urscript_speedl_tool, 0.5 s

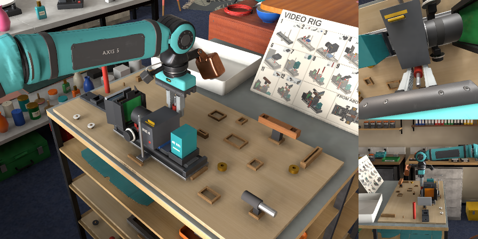R -16 552 845, 0 100 0, -71 0 71, 23. Base. Camera 665, -1 57 82, 100 1 0

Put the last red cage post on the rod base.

speedl(in_tool([-0.001, 0.009, -0.130, 0.00, 0.00, 0.00]), a=5)
rq_move(201)
set_base([0.000, 0.000, 0.000])
